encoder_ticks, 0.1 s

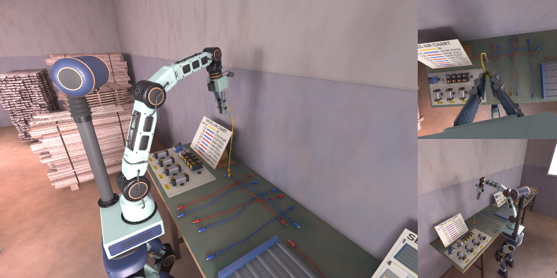R joints -9 15 8 62 -3 89 6, 541 127 510, 26 5 -97, 16 -99 0, 13. Torso joints 368. Base. Camera -15 -695 818, 45 78 -43, 86 -50 -2
1948,2214,2139,2749,2008,3060,2121,13,368,0,0,2048

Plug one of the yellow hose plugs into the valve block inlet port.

1925,2218,2139,2659,1983,3073,2152,0,368,0,0,2048
